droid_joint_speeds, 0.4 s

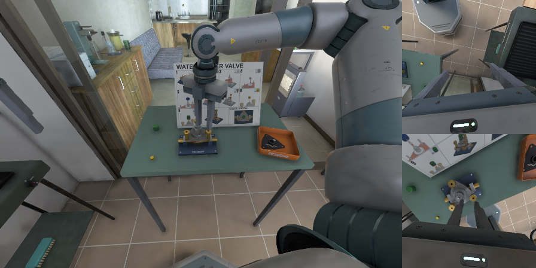R joints 123 42 -108 118 -67 83 124, 507 -197 139, 0 0 -100, -80 -60 0, 32. L joints 131 50 -109 103 117 -97 50, 542 314 236, 0 0 -100, 0 100 0, 128. Torso joints 577. Camera 131 -32 468, 68 -28 -68, -38 -93 0

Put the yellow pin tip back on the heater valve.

[-0.20, -0.51, 0.12, -0.22, -0.06, -0.10, -0.44, 0.75, 0.00, 0.00, 0.00, 0.00, 0.00, 0.00, 0.00, 0.00, -0.001]
